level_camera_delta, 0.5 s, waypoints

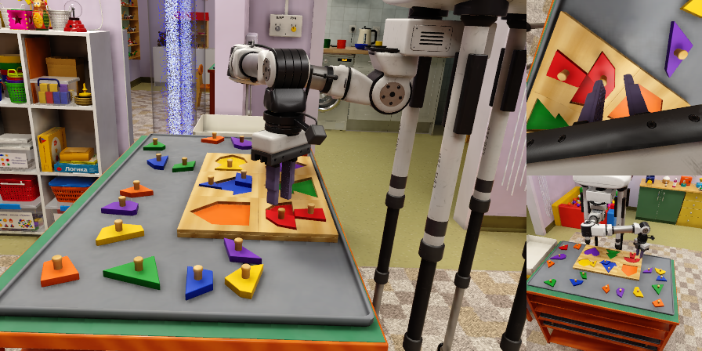R 42 301 733, 0 100 0, -66 0 -75, 28. Base. Camera 388, 1 34 94, 100 -4 0

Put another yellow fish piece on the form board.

R437510350500450501500
